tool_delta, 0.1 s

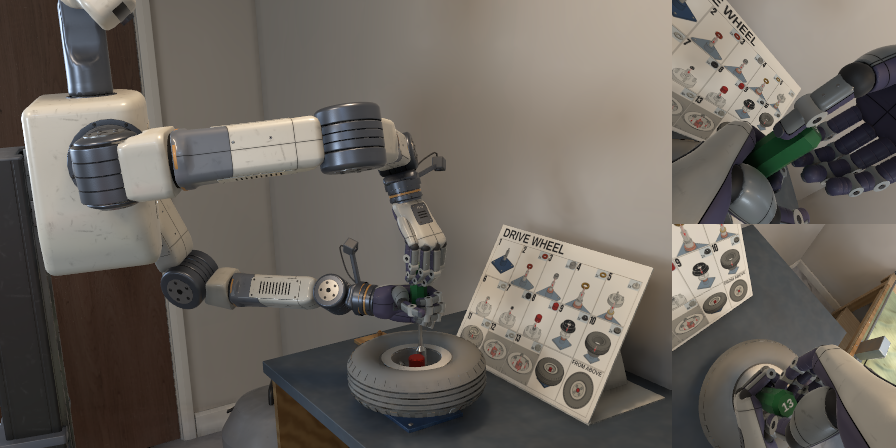R 125 455 1463, -21 94 27, 58 34 -74, 26, tips 15 27 124, 21 68 126, 4 67 125, -13 62 122, -27 64 109. L 153 509 1413, 48 3 -88, -88 -6 -48, 11, tips 15 -7 125, 19 -32 83, 6 -33 82, -9 -30 79, -18 -32 71. Base. Camera 1562, -1 24 97, 100 6 0

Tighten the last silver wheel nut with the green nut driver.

R500500500500520555485t503520494i499486497m500495498r500500500l500500500 L500500500500500500499t500500500i500500500m500500499r500500498l500500501 B500500500
